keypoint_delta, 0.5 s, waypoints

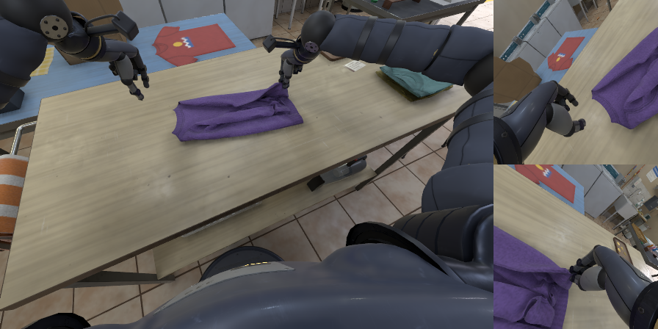R 127 381 554, 0 100 0, -12 0 99, 0, tips 15 45 124, 26 51 126, 5 45 123, -10 43 56, -22 42 51. L -263 293 408, 0 100 0, -2 0 -100, 18, tips 15 -24 125, 15 -70 126, 7 -44 75, -10 -40 66, -22 -39 60. Base. Head -15 58. Camera 1295, 0 85 53, 100 0 0

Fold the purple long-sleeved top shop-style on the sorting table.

R498498512500500501499500501t506535479i490479490m499488492r500500500l501499500 L500500500500500496500500505t500500500i500500500m500500500r500500500l500500500 B500500500
